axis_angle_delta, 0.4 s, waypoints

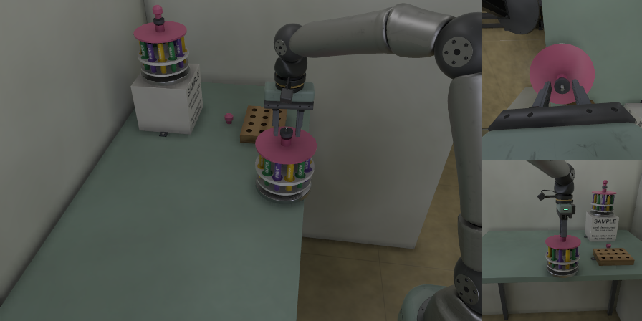R 409 -371 179, 0 0 -100, 100 7 0, 42. Base. Camera 378 486 767, 13 -77 -62, -99 -15 -2

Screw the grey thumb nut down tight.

position: 0.0 0.0 0.0; rotation: 0.01 -0.11 0.99 0.1; gripper: 2.0
